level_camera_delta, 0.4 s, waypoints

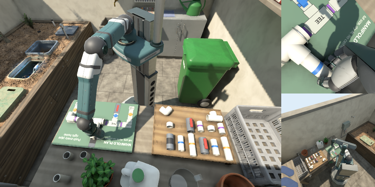R -316 810 286, -60 80 6, 79 60 -9, 27, tips 15 23 124, 24 65 125, 6 65 125. Base. Camera 1732, -2 79 61, 100 2 0

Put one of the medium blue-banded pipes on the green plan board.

R498500503500500500485t504532488i498484494m499484493 B500500500
